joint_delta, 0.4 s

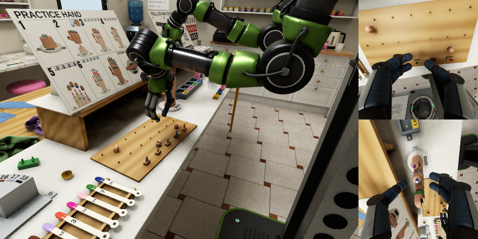R joints -12 11 103 -11 -76 -164, 580 -137 227, -1 0 -100, -100 9 1, 45, tips 0 -31 146, 12 31 147, -12 31 147. L joints 1 3 93 39 -104 79, 478 158 112, 5 0 -100, -29 -96 -1, 24, tips 0 21 145, 12 -20 147, -12 -20 146. Torso joints 814. Base. Camera 171 727 433, 34 -82 -46, -92 -40 4

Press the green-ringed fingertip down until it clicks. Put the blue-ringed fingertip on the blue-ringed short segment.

R500500499500500500499t500500500i500500500m500500500 L550427517491744753500t500500500i500500500m500501500
